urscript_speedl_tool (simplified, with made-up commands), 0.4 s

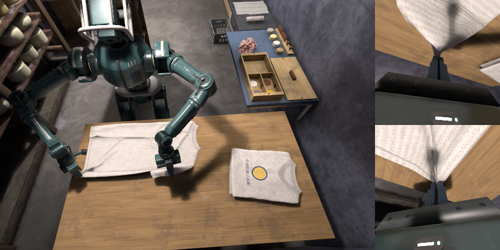R -615 1002 312, 1 97 -23, 76 -16 -63, 4. L -103 907 283, 9 90 -43, 97 3 26, 2. Base. Camera 1060, -2 85 52, 100 3 0

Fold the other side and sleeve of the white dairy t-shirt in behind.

right: speedl(in_tool([0.015, -0.013, -0.025, -0.09, -0.09, 0.00]), a=5)
right: rq_move(240)
left: speedl(in_tool([0.068, 0.021, -0.088, 0.03, -0.06, -0.01]), a=5)
left: rq_move(255)
set_base([0.000, 0.000, 0.000])
